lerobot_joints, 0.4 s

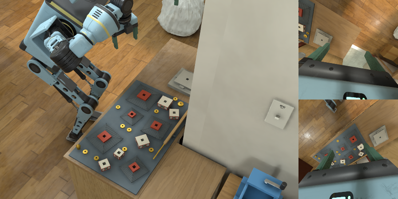R joints 161 50 -88 106 -56 107 -79, 419 -235 1115, 3 7 -100, 61 79 7, 92. L joints 151 22 -84 64 108 -115 48, 566 162 1130, 0 0 -100, 0 100 0, 110. Torso joints 315. Base. Camera 854 -1401 2143, -17 64 -75, 96 29 2
{"right_j1.pos": 161.3, "right_j2.pos": 50.0, "right_j3.pos": -88.4, "right_j4.pos": 106.2, "right_j5.pos": -55.6, "right_j6.pos": 107.1, "right_j7.pos": -78.8, "right_grip.pos": 83, "left_j1.pos": 150.7, "left_j2.pos": 21.6, "left_j3.pos": -83.9, "left_j4.pos": 64.2, "left_j5.pos": 107.6, "left_j6.pos": -115.1, "left_j7.pos": 47.9, "left_grip.pos": 100, "t1.pos": 314.8, "forward.pos": 0.0, "left.pos": 0.0, "turn_left.pos": 0.0}

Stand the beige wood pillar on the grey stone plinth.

{"right_j1.pos": 156.3, "right_j2.pos": 53.5, "right_j3.pos": -91.9, "right_j4.pos": 105.3, "right_j5.pos": -63.7, "right_j6.pos": 99.6, "right_j7.pos": -45.1, "right_grip.pos": 72, "left_j1.pos": 150.7, "left_j2.pos": 21.7, "left_j3.pos": -83.9, "left_j4.pos": 64.3, "left_j5.pos": 107.6, "left_j6.pos": -115.1, "left_j7.pos": 47.9, "left_grip.pos": 100, "t1.pos": 315.4, "forward.pos": 0.0, "left.pos": 0.0, "turn_left.pos": 0.0}
